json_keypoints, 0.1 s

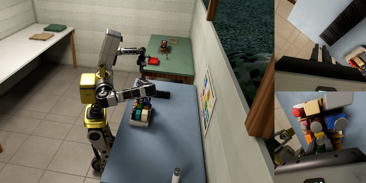R 337 61 106, -1 0 -100, 96 -27 0, 26. L 388 460 196, 0 0 -100, 25 -97 1, 13. Base. Camera 86 -1414 1189, 12 83 -54, 99 -12 5
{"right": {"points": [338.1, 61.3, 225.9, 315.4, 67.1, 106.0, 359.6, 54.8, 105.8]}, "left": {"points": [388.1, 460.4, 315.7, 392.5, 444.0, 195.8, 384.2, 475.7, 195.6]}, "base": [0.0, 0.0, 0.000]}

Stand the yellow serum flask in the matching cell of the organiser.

{"right": {"points": [338.3, 61.3, 224.9, 308.2, 69.1, 105.1, 366.8, 52.8, 104.7]}, "left": {"points": [388.2, 460.4, 315.8, 392.6, 444.0, 195.8, 384.4, 475.7, 195.7]}}
